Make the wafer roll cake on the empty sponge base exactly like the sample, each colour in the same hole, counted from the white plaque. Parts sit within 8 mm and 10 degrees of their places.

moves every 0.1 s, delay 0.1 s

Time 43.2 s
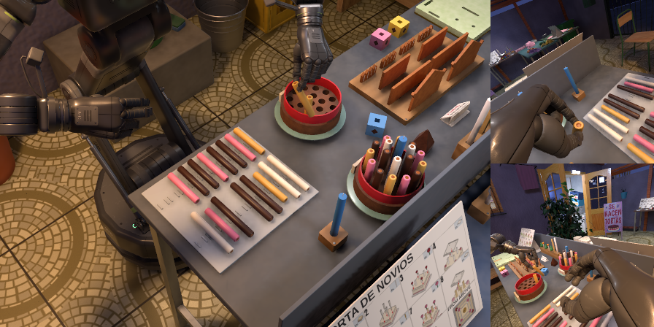C552 R447694436547561564588472462024t515527624i523566626m507566625r490540566l479539560e342706449 L532729486480594471469523593005t515470624i516445625m506455563r490458556l478458551e530723594

L548483533500486521500
L546485532500487520500
L539487529500488517500
L533489525500490515500
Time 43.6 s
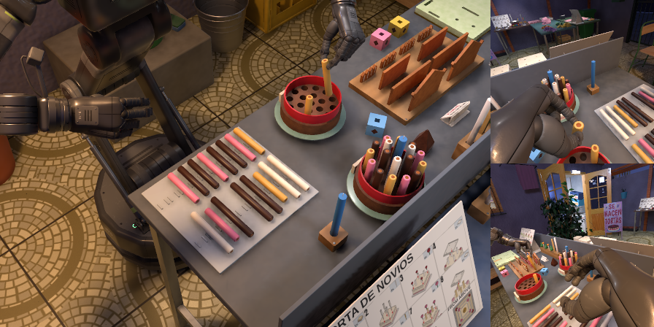C552 R447694436547561564588472462024t515527624i523566626m507566625r490540566l479539560e342706449 L552722499459584465446509584005t515470624i516445625m506455563r490458556l478458551e533718602

L524492519500493511500
L517494513500495507500
L508496507500497503500
L503498503501499501500
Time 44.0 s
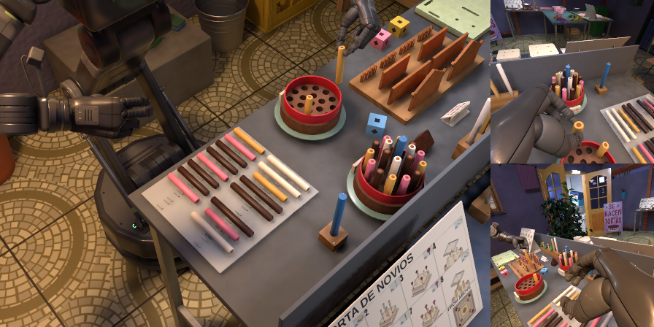C552 R447694436547561564588472462024t515527624i523566626m507566625r490540566l479539560e342706449 L561719506451578460438501578005t515470624i516445625m506455563r490458556l478458551e534716605

hold
hold
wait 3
L499499500
hold
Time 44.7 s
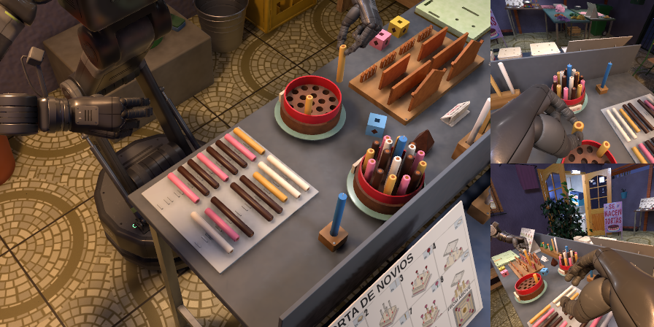C552 R447694436547561564588472462024t515527624i523566626m507566625r490540566l479539560e343706449 L561719506451578461438500578005t515470624i516445625m506455563r490458556l478458551e534715605

hold
hold
Lt502490498r500499500l501501501
hold
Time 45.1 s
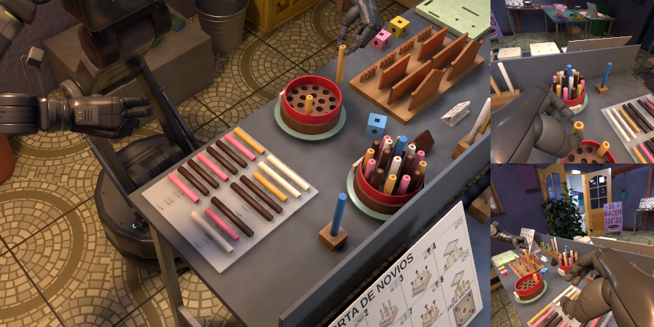C552 R447694436547561564588472462024t515527624i523566626m507566625r490540566l479539560e343706449 L561719506451578461438500578005t515470624i516445625m506455563r490458556l478458551e534715605

hold
Lt501489497l501501501
hold
hold
hold
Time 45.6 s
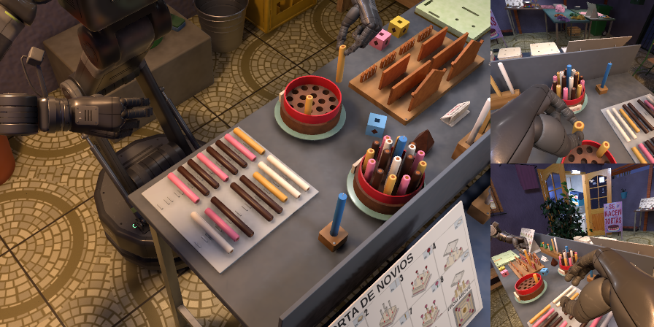C552 R447694436547561564588472462024t515527624i523566626m507566625r490540566l479539560e343706449 L561719506451578461438500578004t515470624i516445625m506455563r490457556l479459552e534715605

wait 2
L499507500501500501500
L499515500501500502500
L500527499502500503500
L500534500502500503500
